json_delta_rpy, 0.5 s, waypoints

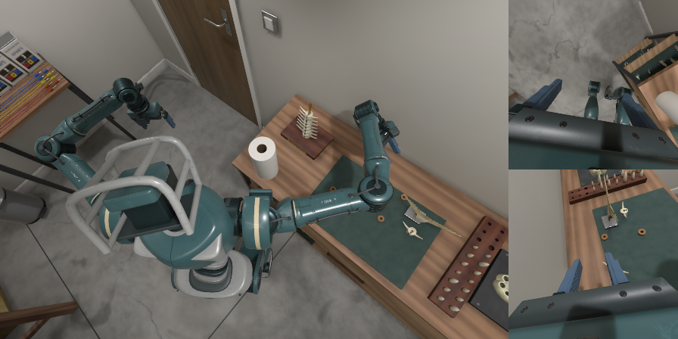R 312 -672 154, -48 -55 -68, -75 67 -1, 43. L 418 214 253, 0 0 -100, 0 -100 0, 110. Base. Camera -81 -305 1032, 36 15 -92, 4 -99 -14

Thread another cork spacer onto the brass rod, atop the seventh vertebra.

{"right": {"position": {"x": -110.6, "y": -74.0, "z": -91.1}, "rotation": {"roll": 0.5, "pitch": 0.1, "yaw": -26.9}}, "left": {"position": {"x": 0.0, "y": 0.0, "z": -0.2}}}
